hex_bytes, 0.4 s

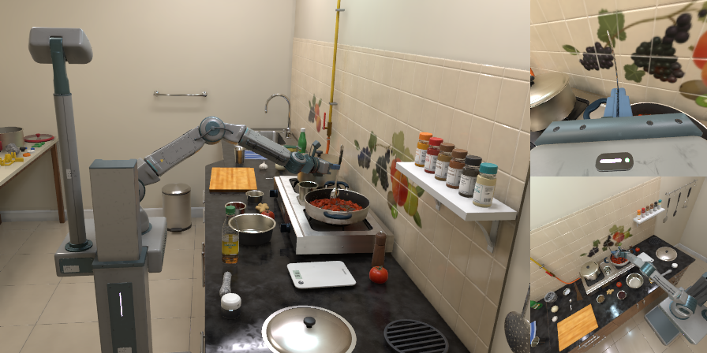R 319 558 1853, 83 21 52, 53 0 -85, 1. Base. Camera 861, 1 31 95, 100 -3 0

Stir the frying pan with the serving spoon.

73192440B800800800FFF800800800
